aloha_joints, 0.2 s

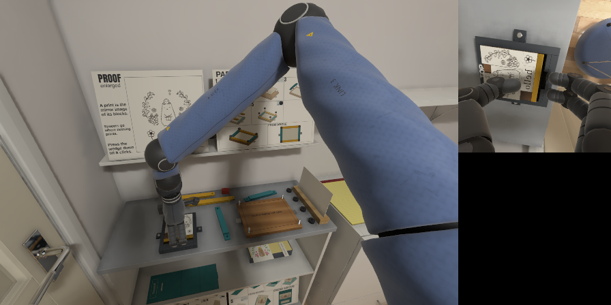R joints 122 10 -128 118 -50 10 13, 641 28 56, 8 -1 -100, -100 1 -8, 42, tips 0 -33 159, 15 31 160, -15 31 160. Torso joints 597. Base. Head -16 28. Camera 145 -27 641, 85 -24 -47, -27 -96 0
[2.130, 0.174, -2.242, 2.059, -0.865, 0.174, 0.220, 0.28, 0.000, -0.033, 0.159, 0.015, 0.031, 0.160, -0.015, 0.031, 0.160, 0.597, 0.000, 0.000, 0.000, -0.271, 0.485]

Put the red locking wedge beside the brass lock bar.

[2.163, 0.203, -2.256, 2.099, -0.895, 0.092, -0.006, 0.31, 0.000, -0.035, 0.159, 0.015, 0.033, 0.160, -0.015, 0.033, 0.160, 0.597, 0.000, 0.000, 0.000, -0.271, 0.485]
